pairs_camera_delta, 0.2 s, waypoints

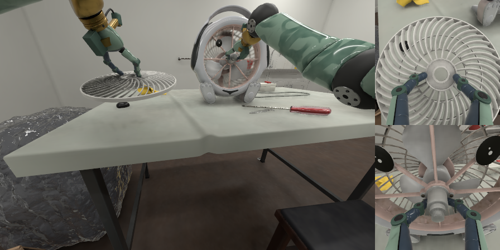R 177 -259 485, -6 0 100, 100 -2 6, 21, tips 0 -16 95, 0 16 96. L -143 -124 298, 8 43 90, 98 15 -16, 35, tips 0 27 96, 0 -19 97. Head -10 23. Camera 877, 0 -92 -39

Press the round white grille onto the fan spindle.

R: position x=-8 y=+0 z=-3 rotation rx=-0.1 ry=+2.7 rz=+1.2 grip=-15 thumb thumb_x=+0 thumb_y=+27 thumb_z=-15 index index_x=+0 index_y=-35 index_z=-26 | L: position x=-3 y=-10 z=+0 rotation rx=+7.4 ry=+4.5 rz=+3.6 grip=-15 thumb thumb_x=+0 thumb_y=-29 thumb_z=-11 index index_x=+0 index_y=+36 index_z=-24
